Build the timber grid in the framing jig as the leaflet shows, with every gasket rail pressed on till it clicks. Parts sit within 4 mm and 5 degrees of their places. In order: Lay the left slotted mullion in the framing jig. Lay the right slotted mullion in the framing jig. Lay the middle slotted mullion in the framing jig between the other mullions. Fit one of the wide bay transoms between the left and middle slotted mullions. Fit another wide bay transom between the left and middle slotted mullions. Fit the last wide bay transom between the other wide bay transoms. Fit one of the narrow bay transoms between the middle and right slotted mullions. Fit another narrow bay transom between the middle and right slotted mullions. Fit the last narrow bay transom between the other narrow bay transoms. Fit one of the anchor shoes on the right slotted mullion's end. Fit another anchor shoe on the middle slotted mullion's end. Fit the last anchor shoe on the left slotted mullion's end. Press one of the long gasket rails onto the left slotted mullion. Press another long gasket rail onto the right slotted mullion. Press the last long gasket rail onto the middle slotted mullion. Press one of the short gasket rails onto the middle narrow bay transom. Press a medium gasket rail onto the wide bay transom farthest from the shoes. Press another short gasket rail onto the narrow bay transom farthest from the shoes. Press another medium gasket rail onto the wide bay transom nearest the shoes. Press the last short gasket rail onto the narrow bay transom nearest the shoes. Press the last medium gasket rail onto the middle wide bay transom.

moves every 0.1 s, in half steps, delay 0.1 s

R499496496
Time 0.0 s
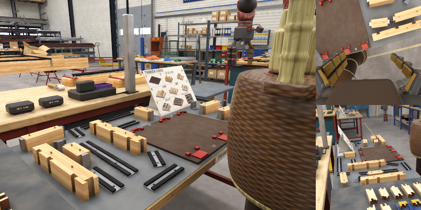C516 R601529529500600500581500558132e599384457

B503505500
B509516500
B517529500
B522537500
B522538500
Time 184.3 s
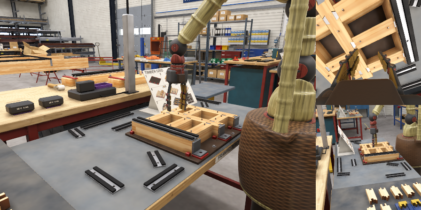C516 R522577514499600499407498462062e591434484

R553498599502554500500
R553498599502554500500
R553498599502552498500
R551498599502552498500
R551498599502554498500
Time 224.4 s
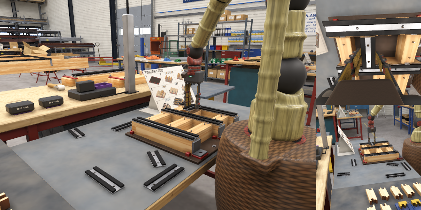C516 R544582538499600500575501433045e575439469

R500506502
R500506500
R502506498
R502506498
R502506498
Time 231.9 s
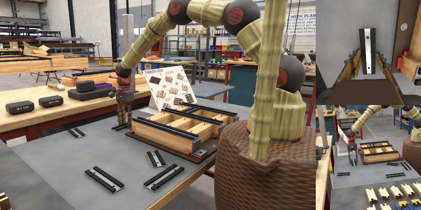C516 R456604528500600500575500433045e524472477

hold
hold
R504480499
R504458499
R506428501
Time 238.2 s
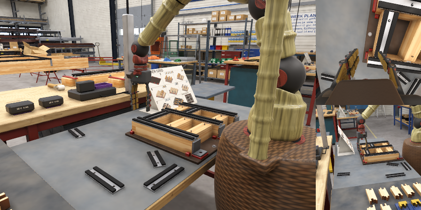C516 R476577514499600501588501453063e545445462

R419494487500460502500
R419496487500460502500
R419496487500462502500
R419496487500462502500
R419496487500460502500
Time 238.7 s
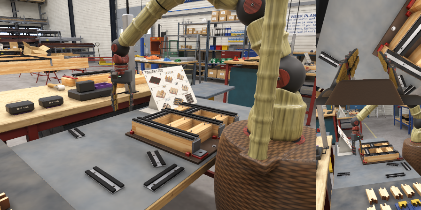C516 R454577511499600501599501488063e532452462

R419494487500460502500
R419494487500462500500
R419496487500462500500
R417498487500460502500
R419498487500460502500
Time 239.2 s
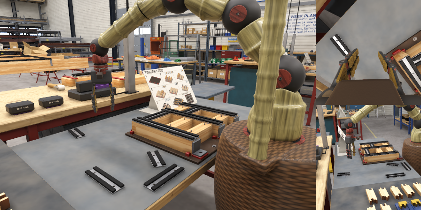C516 R431577507500600500597500524063e519463463

R421500487500460502500
R421506487500462502500
R419518487500462502500
R421530487500464502500
R435550488500474502500
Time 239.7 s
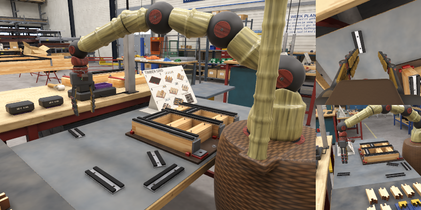C516 R409579504500600500582500557063e505480463

R452562492500484502500
R477558496
R496538499
R506514499
hold
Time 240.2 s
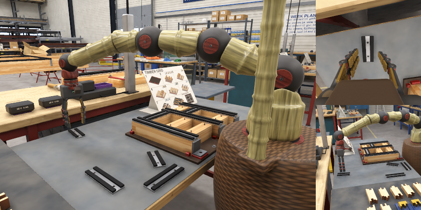C516 R400593503500600500576500565063e496500463

R504496499
R504498499500500502500
hold
hold
hold
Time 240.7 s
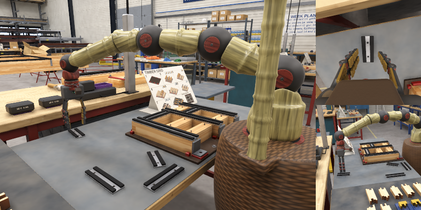C516 R400593503499600500576501565063e496499463

hold
hold
R506494497
hold
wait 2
R502510500
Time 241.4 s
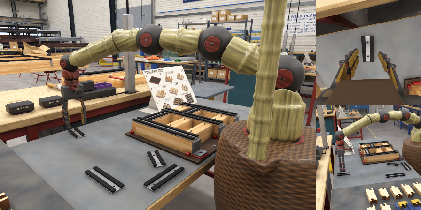C516 R400593502499600501576501565063e496499463

R500524500
R502538500
R502538500500502500500
R504530499
R506520499
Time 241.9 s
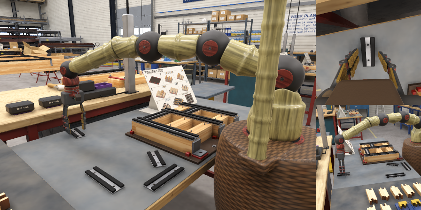C516 R399601503499600500577500564063e495505464

R506508499
hold
hold
R504496499500500500470
hold
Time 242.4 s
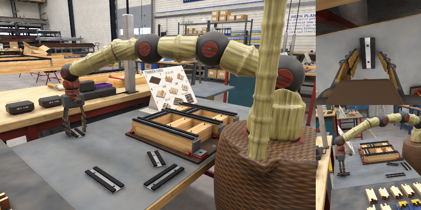C516 R399604503499600500577500564063e495506464

hold
hold
hold
hold
hold
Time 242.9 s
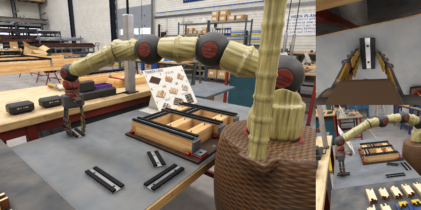C516 R399604503499600500577500564050e495507464

hold
hold
hold
hold
hold
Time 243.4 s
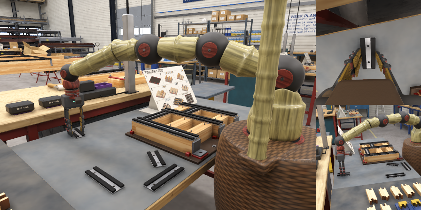C516 R399604503499600500577500564045e495507464

R506474497
R508450499
R512416502500502502500
R523400506500508500500
R541394513500518500500
